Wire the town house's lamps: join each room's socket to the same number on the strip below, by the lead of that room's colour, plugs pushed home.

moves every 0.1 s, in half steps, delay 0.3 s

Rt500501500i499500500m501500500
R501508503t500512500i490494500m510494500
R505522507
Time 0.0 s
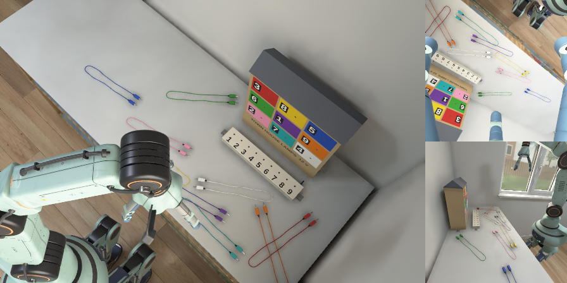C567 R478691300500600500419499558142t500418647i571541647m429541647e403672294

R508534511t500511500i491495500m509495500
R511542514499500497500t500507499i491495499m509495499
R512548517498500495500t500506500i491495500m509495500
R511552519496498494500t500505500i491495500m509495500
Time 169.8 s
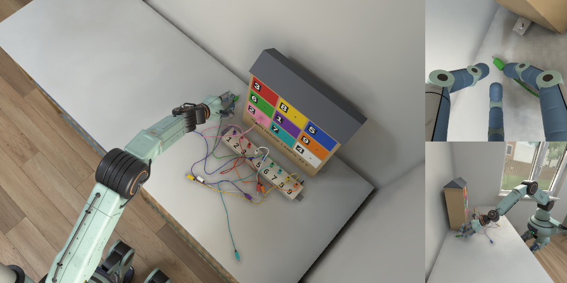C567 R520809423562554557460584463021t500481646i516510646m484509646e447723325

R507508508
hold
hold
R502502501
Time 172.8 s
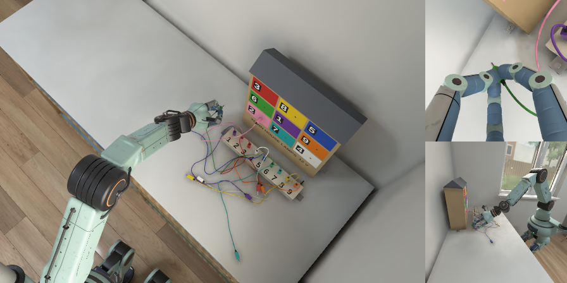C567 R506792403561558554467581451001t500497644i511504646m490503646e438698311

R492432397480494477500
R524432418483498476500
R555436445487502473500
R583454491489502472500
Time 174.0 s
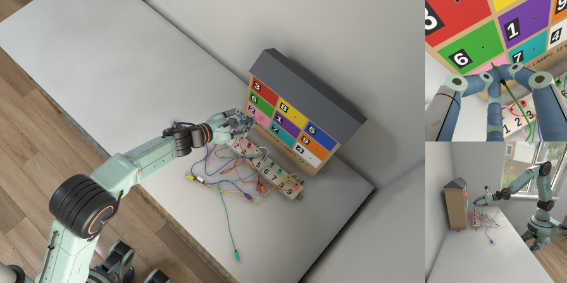C567 R531764382582538544507569428001t500497644i511504646m490503646e438689298

hold
R500500500501500498500
hold
hold
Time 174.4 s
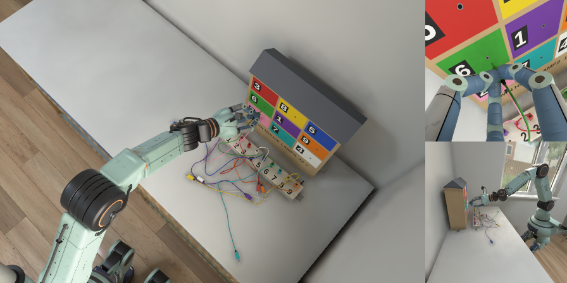C567 R535765385583536543508569428001t500497644i511504646m490503646e440692301

R505496507i476492485m526493484
R509496513502498501500
R508500511
R507502508t500508495
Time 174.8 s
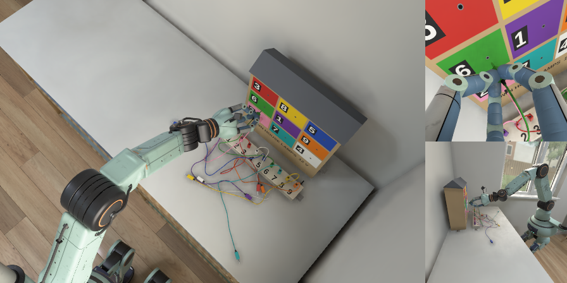C567 R535765385583535544508569428001t500497644i511504646m490503646e440692301

R509502509
R510500512
R507498508
hold
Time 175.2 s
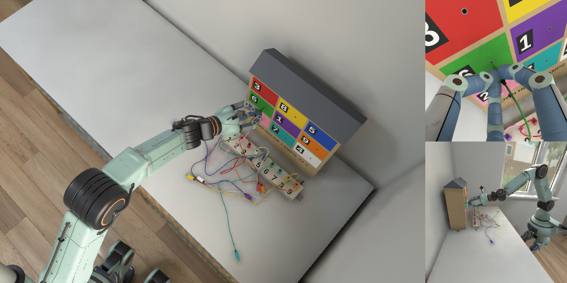C567 R537764388582535545508570429001t500497644i511504646m490503646e441693302

hold
R504502502i475492484m526493483
Rt500507496
R508502506
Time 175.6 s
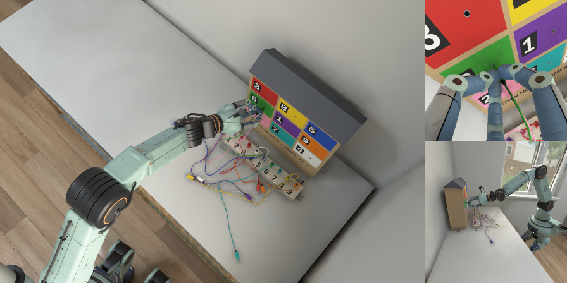C567 R538764389582535545508570429001t500497644i511504646m490504646e442694303

R512502511
R515502514
R517502515
R518504514
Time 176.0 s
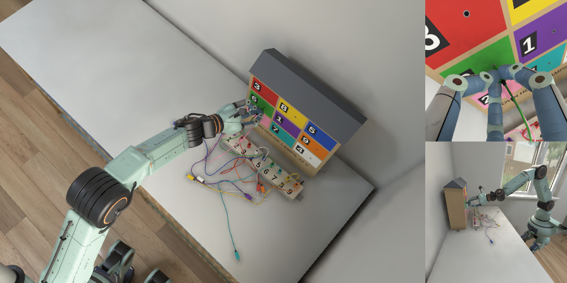C567 R538764389582535545508570429001t500497644i511504646m490504646e442695303

R514504512501500498500t500510493i478489486m522489485
R504502502
R499500497t500509494
R499500497i478490486
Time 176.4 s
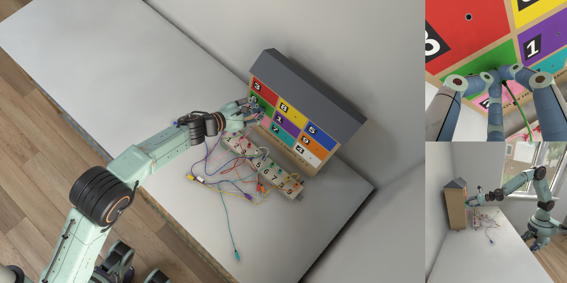C567 R540764391582535544508570429000t500498643i511505646m490504646e444696304

hold
hold
R498500499t500505497i488495494m512495494
R497500496t500501500i499500500m501500500
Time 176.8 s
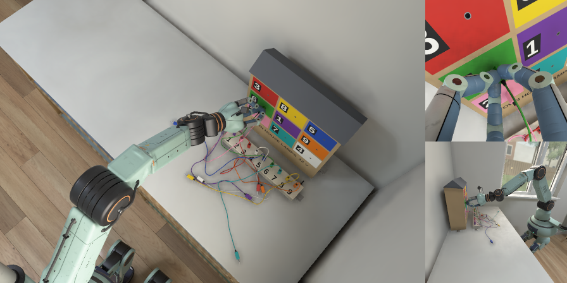C567 R540764391583535545509570429000t500498643i511503646m490503646e443696304

R496498495t500498500i502501500m498501500
R496498495t500496500i503502500m497502500
R493500492t500489500i506505499m494505499
R491500491t500487502i506506500m494506500
R494500495i502504500m497504500
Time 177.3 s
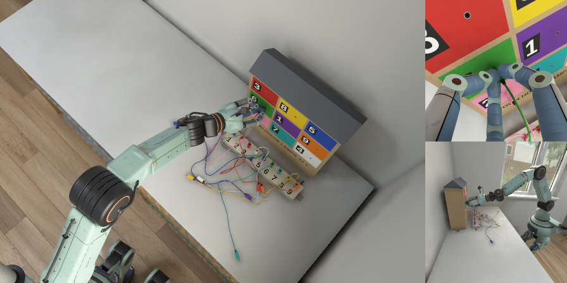C567 R539764390583535545509570429004t500496644i513504647m488504647e443695304

Rt500494502i500502501
hold
hold
R473490482495496504500
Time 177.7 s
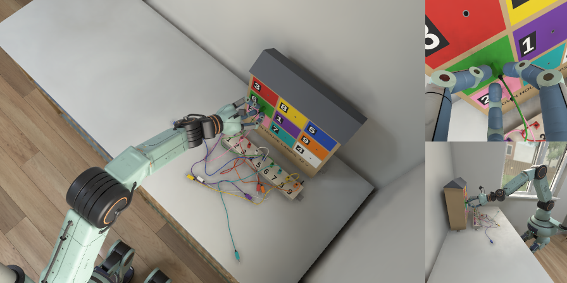C567 R538764389583534545509570429021t500484645i518509646m483509646e442694303

R445482463489488508500
R432478448481478511500
R432486439474468516500
R437496434470460519500
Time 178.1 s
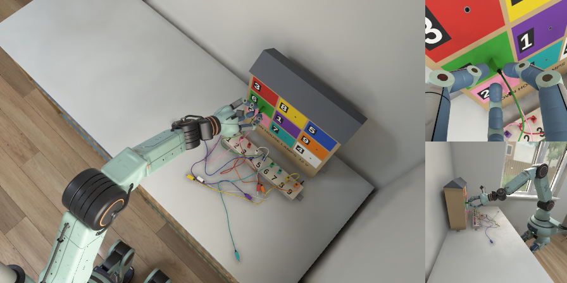C567 R534763386581537546509569428022t500482646i517509647m483509646e441692301

R443506431467458521500
R450516430467456521500
R458522432469454520500
R466528434473454522500
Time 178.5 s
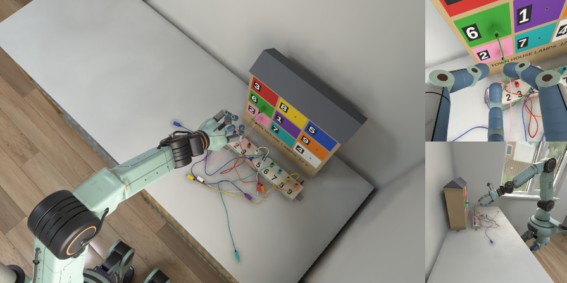C567 R519761373563555555522556420022t500482646i517509647m483509646e431680286

R472536436475454523500
R476542441477454527500
R482550444480452530500
R491556448484452532500
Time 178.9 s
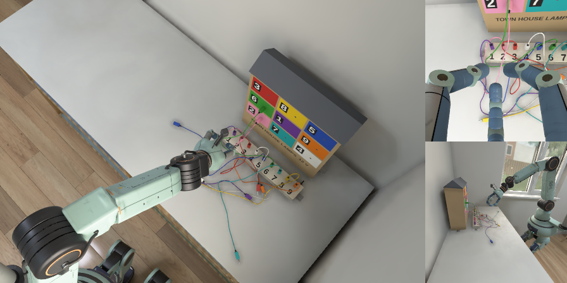C567 R509766359534574558541543420022t500482646i517509647m483509646e428676277

R497562453489452535500
R499572459493452537500
R497578467496454538500
R489582481501456538500
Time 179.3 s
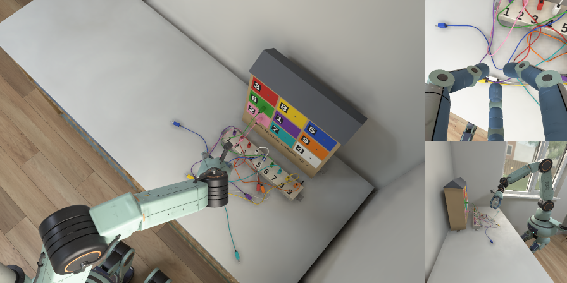C567 R504777347495585553559545433022t500482646i517509647m483509646e437680279

R482582495502458535500
R476574508502468528500
R474558516500482518500
R483530512500492509500
